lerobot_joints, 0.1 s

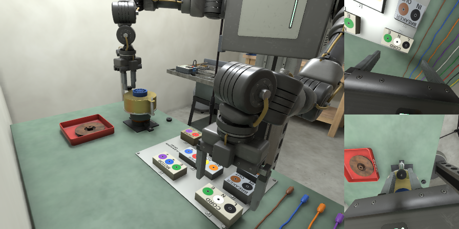R joints 99 61 -115 112 -72 -2 48, 438 -425 1008, 0 0 -100, -100 -3 0, 34. L joints 42 -9 0 67 -18 -110 23, 640 153 959, 0 0 -100, 0 100 0, 110. Torso joints 863. Base. Camera 956 278 1253, -69 -60 -40, -67 74 3
{"right_j1.pos": 98.8, "right_j2.pos": 61.2, "right_j3.pos": -115.3, "right_j4.pos": 112.2, "right_j5.pos": -72.0, "right_j6.pos": -2.5, "right_j7.pos": 47.7, "right_grip.pos": 31, "left_j1.pos": 42.4, "left_j2.pos": -8.8, "left_j3.pos": -0.4, "left_j4.pos": 66.7, "left_j5.pos": -17.9, "left_j6.pos": -110.4, "left_j7.pos": 23.1, "left_grip.pos": 100, "t1.pos": 862.9, "forward.pos": 0.0, "left.pos": 0.0, "turn_left.pos": 0.0}

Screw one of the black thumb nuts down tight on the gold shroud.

{"right_j1.pos": 99.6, "right_j2.pos": 60.9, "right_j3.pos": -116.6, "right_j4.pos": 112.7, "right_j5.pos": -71.4, "right_j6.pos": -2.9, "right_j7.pos": 17.8, "right_grip.pos": 31, "left_j1.pos": 42.4, "left_j2.pos": -8.8, "left_j3.pos": -0.5, "left_j4.pos": 66.6, "left_j5.pos": -17.9, "left_j6.pos": -110.3, "left_j7.pos": 23.2, "left_grip.pos": 100, "t1.pos": 863.4, "forward.pos": -0.2, "left.pos": 0.0, "turn_left.pos": 0.0}
